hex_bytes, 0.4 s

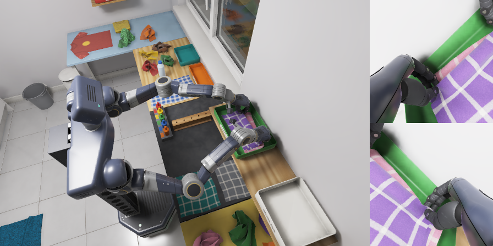R 333 966 552, 24 97 8, 84 -25 48, 0, tips 17 43 122, 24 57 125, 6 55 125, -10 43 56, -22 42 51. L 272 966 729, 17 98 6, -98 18 -12, 0, tips 16 -42 123, 24 -53 125, 6 -51 124, -10 -43 56, -22 -42 51. Base. Camera 1338, -5 82 57, 100 6 0

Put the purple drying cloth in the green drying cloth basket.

7FE80F7FB7A27F8805F967E471D85181486D82380486982E8027E384E7FA7F18507FD7E87F38727E07FCE597E38F784C81676282680F764835801819864804812859800800800
